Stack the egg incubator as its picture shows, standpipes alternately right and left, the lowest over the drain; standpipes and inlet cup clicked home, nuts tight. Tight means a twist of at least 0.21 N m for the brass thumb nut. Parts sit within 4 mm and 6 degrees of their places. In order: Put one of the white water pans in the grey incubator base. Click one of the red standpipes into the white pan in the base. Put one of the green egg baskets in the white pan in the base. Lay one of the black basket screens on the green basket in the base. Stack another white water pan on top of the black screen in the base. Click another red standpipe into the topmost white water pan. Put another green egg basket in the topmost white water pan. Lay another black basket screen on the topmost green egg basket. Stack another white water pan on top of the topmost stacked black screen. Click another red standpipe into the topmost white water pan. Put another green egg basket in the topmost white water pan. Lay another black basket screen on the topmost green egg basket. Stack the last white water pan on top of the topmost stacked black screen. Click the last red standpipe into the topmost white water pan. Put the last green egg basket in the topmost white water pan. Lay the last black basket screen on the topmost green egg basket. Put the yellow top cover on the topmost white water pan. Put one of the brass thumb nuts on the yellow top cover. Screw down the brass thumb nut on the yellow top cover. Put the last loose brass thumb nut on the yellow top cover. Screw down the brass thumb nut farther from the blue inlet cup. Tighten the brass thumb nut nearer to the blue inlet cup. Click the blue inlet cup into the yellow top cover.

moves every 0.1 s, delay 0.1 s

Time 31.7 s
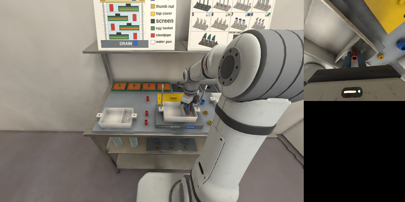C543 R561626361513598488569500573018e546521290 E501543

R500497500
hold
R500497500
hold
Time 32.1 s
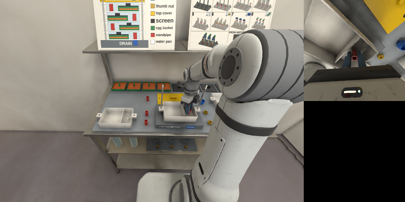C543 R561625361513598488569500572018e546521289 E501543

hold
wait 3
R500501500
R500503500
R500503500
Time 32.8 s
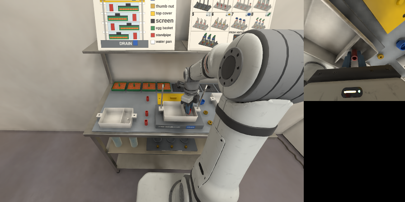C543 R561626361513598488569500572018e546521289 E501543

hold
hold
R500500500500500500514
R500500500500500500507
hold
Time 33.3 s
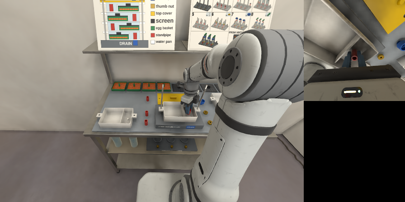C543 R561626361513598488569500573018e546521289 E501543

hold
hold
hold
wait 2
R500486500
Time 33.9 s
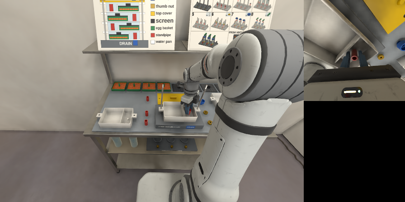C543 R561626361513598488569500572025e546521289 E501543

R500471501501500501500
R497463505503504502500
R494465511504508504505
R488469523507511506500
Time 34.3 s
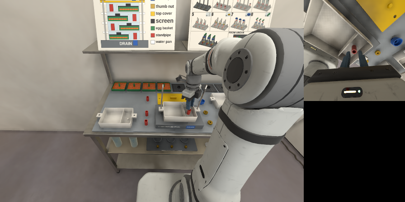C543 R559613363509599491573500569025e546519284 E501543

R483474534509513508503
R479484543511513509500
R477496548511513509500
R476505549512512508500
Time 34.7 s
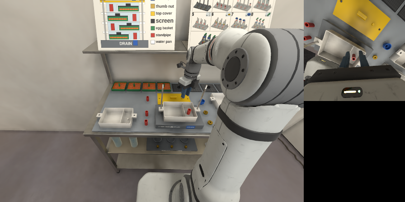C543 R551606379497600504584500555028e546521289 E501543

R476510549513512507500
R476514549514512507500
R476516549515512507500
R477518549514513506505
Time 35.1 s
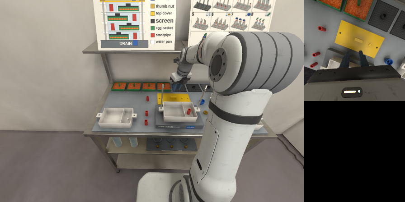C543 R543610396490597520591500542028e545523296 E501543

R478518550513513504500
R480518551513514503500
R483518551512515503497
R487518550510516502500
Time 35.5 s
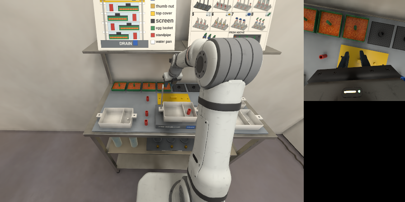C543 R534617417491592539597500524033e543527307 E501543

R490520548508516501500
R493520540506514500500
R496518528504511500500
R499512515502507500500
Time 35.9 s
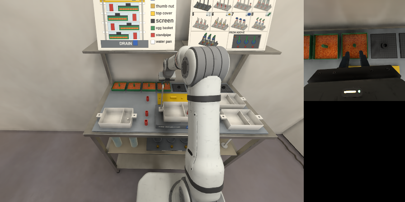C543 R530626436499587549600500502030e538537323 E501543

R500506506
hold
R500500500
hold
hold
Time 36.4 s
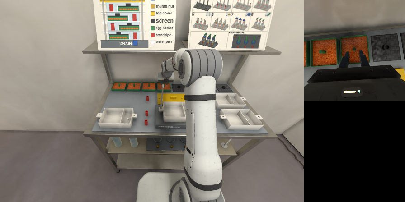C543 R530627437500587550600500499030e538538324 E501543

hold
R501506506
R501513511
R501518513
R500516511
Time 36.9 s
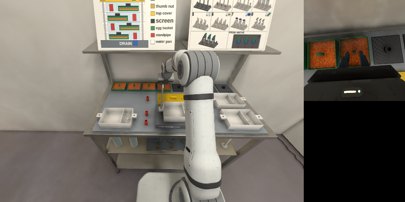C543 R530632441500587549600500499030e538541328 E501543

R500511507
R500506504
R500503501
hold
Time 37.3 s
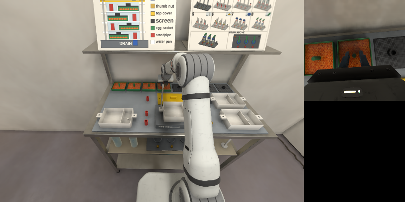C543 R530635443500587550600500499030e538544331 E501543

hold
R500499499500500500470
hold
hold
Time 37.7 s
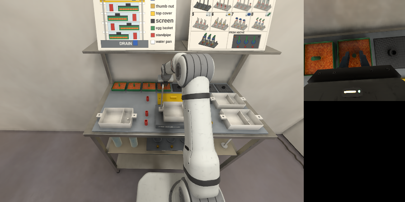C543 R530635443500587550600500499030e538544331 E501543

R500500500
hold
hold
hold
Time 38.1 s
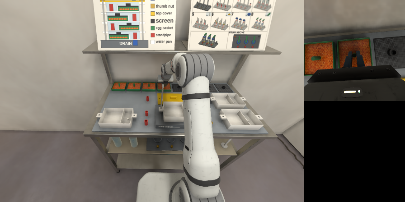C543 R530635443500587550600500499012e538544331 E501543

hold
R501491499501500500500
R501481496
R503474486503500500500
R504473476504500500500
R506476469504500500500
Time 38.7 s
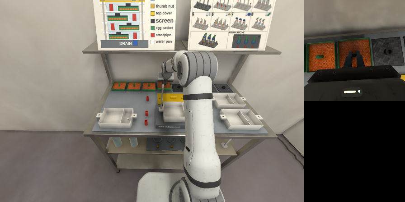C543 R531628439500585552600500499012e538537323 E501543

R506480469
R504489480501500500500
R502495492
hold
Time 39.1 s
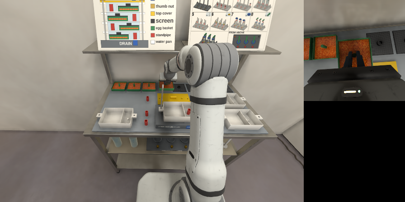C543 R533621430500584555600500499012e539532315 E501543

hold
hold
hold
R503491482501500500500
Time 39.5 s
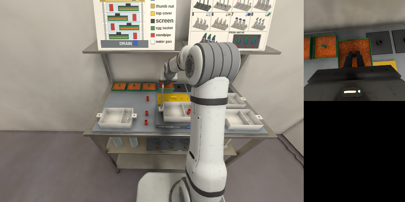C543 R533621429500584555600500499012e540531315 E501543

R506483464
R508476450
R508478448
R508480447
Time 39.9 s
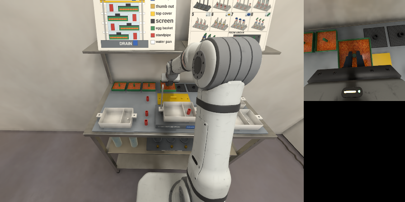C543 R535615415500583556600500499012e541523297 E501543

R507480445498500500500
R507480444497500500500
R508480445497500500500
R507483444497499500500
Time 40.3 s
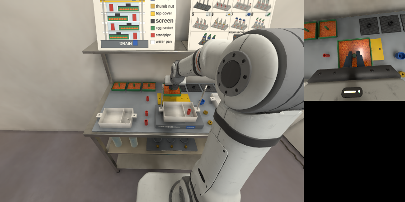C543 R538608396500584554600500499012e543519281 E501543

R504489443496500500500
R499501444496500500500
R494511448497500500500
R494520463
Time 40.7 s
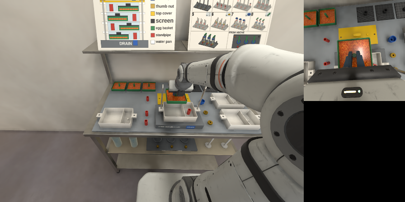C543 R540605370500586551600500500012e545518254 E501543

R495522479498500500500
R497516492
R499507497
R500501498
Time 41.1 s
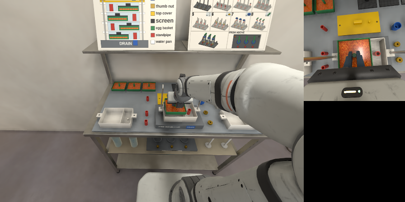C543 R538612362500587549600500500012e545518252 E501543

hold
R500500500
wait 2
R500501501
R499503502
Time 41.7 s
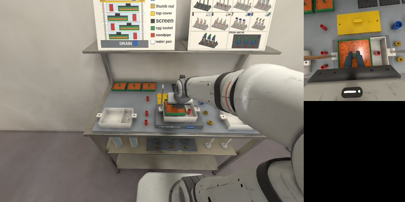C543 R538612362500587549600500500012e545518252 E501543

R499506502
R500509501
R500511500
R500513500
